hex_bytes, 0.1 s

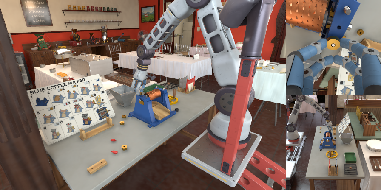R -46 371 961, -23 97 11, -42 0 -91, 20, tips 18 -18 146, 18 18 146, -18 6 141, -18 -6 141. Base. Camera 550, -1 38 92, 100 3 0

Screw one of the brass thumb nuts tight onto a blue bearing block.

8067EA7FC8757FF9BCF4E7FF7EC80A80080C80080080D80B8007F480C800800800
